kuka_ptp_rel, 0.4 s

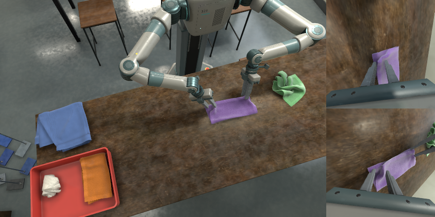R joints 84 51 -97 118 -101 49 -85, 581 -135 44, 23 48 -85, 38 76 53, 38. L joints 83 36 -96 127 -129 79 4, 577 96 41, 46 -14 -88, 88 0 47, 30. Torso joints 736. Base. Camera 1034 -522 1238, -40 8 -91, 27 96 -4

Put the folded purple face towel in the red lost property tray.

R: PTP_REL {A1 3.53, A2 -0.30, A3 1.79, A4 -0.24, A5 5.16, A6 4.22, A7 -1.91}
R: GRIP(45.5)
L: PTP_REL {A1 3.72, A2 1.69, A3 2.65, A4 1.62, A5 6.39, A6 1.94, A7 -1.49}
L: GRIP(33.3)
